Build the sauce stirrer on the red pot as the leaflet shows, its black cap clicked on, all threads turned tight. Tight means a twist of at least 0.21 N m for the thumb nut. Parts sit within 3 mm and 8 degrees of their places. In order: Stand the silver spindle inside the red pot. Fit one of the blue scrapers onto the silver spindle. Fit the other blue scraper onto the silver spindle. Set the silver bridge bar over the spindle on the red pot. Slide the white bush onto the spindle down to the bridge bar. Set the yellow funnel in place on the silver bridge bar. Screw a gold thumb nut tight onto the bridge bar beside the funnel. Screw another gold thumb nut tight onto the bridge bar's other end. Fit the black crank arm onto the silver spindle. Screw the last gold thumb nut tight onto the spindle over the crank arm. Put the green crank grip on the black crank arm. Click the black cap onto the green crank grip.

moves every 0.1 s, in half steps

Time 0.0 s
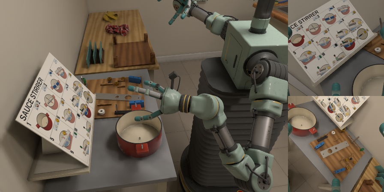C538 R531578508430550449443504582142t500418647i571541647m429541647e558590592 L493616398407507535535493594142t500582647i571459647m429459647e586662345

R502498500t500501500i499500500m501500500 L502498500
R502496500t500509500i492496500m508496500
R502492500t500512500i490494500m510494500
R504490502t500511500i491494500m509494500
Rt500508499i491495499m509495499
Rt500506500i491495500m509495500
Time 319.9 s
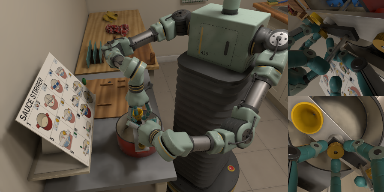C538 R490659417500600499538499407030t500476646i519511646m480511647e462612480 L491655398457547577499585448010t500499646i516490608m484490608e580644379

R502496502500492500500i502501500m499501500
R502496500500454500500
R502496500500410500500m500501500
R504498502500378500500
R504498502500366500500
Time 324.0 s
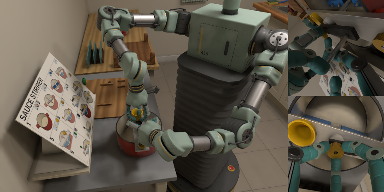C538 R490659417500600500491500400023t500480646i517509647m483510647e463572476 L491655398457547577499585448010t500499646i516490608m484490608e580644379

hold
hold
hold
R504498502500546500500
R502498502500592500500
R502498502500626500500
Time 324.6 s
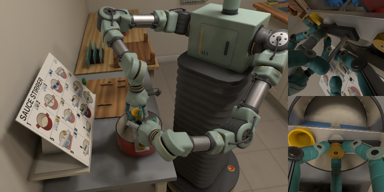C538 R490659417500600500460500409022t500481646i517509646m484510646e463573476 L491655398457547577499585448010t500499646i516490608m484490608e580644379

R502498502500634500500 Lt500501501
R502498500500636500500t500510495i487494493m512491493
R502498500500636500500t500511495i485493492m514490492e494530502
R502498502500638500500t500513494i484492491m515489491
R502496502500638500500
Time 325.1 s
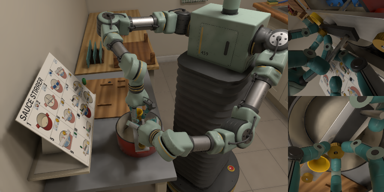C538 R490659417500600500401500487022t500481646i516509646m484510646e461578477 L491655398457547577499585448009t500500647i516490608m484490608e580644379

R504496502500638500500
R504496500500636500500
R502496500500636500500
R502496502500636500500 Lt500500499
R502496502500636502500
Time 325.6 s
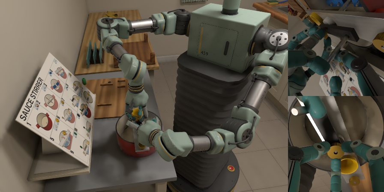C538 R490659417500600500431500572022t500481646i516509646m484510646e460584479 L491655398457547577499585448009t500500647i516490608m484490608e580644379

R504498502500638502500
R504496500500638500500
R504496500500638500500 Lt500499500
R502496500500636500500
R502498500500636500500e500540502
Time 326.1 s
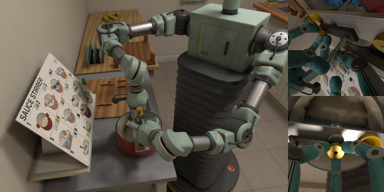C538 R490659417500600500536500593022t500481646i516509646m484510646e460591479 L491655398457547577499585448009t500500646i516490608m484490608e580644379

R502498502500636500500
R502498502500636500500
R502496502500636500500
R502496502500638500500 Lt500500501
R504496502500638500500
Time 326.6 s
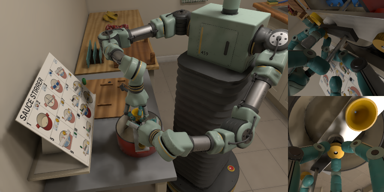C538 R490659417500600500596500526022t500481646i516509646m484510646e460599481 L491655398457547577499585448010t500499647i516490608m484490608e580644379

R504496500500638500500
R504496500500636500500
R502498500500636500500 Lt500501500
R502498502500636500500i484493492m514489492
R502496502500630500500t500510496i488495494m511491494 Lt500501499
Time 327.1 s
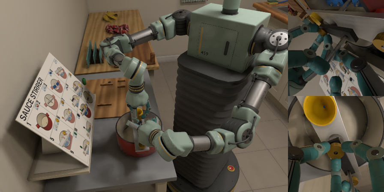C538 R490659417500600499564500423022t500481646i516509646m483509646e461607481 L491655398457547577499585448009t500500647i516490608m484490608e580644379

R502496500500590500500t500503498i496498498m504497498
R502496500500546500500t500499500i501500500m500501500
R504496500500514500500t500498500i502501500m498501500
Rt500497500i502502500m497501500 Lt500499500
R504498502t500497500i502502500m497501500
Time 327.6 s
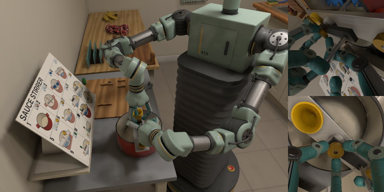C538 R490659417500600499538499408028t500477646i519511646m481511646e462610480 L491655398457547577499585448009t500500646i516490608m484490608e580644379

Ri502501500
Ri502501500m498501500
R502498502500492500500t500499500
R502498502500454500500i501501500
R502496500500410500500t500499500e496480498
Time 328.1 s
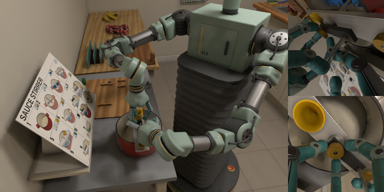C538 R490659417500600500552499414033t500475646i521512646m479512647e462610481 L491655398457547577499585448009t500500646i516490608m484490608e580644379

R502496500500378500500m499500500
R502496500500368500500
R502498502500366500500
R502498502500364500500
R502496502500364500500
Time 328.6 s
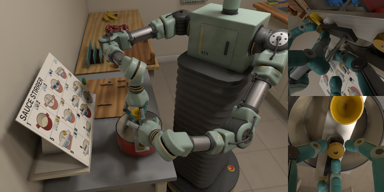C538 R490659417501600500599499487034t500475646i522512646m478512647e460602480 L491655398457547577499585448009t500500646i516490608m484490608e580644379

R502496502500364500500
R502496500500364500500
R502498500500364500500
R502498500500364500500
R502496502500366500500
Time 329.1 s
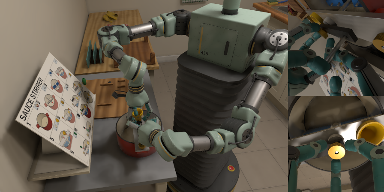C538 R490659417500600501562499578034t500475646i522512646m478512647e460594479 L491655398457547577499585448009t500500646i516490608m484490608e580644379

R502496502500366500500
R504496502500364500500
R504498502498364500500
R504496500500364500500
R502498502500364500500
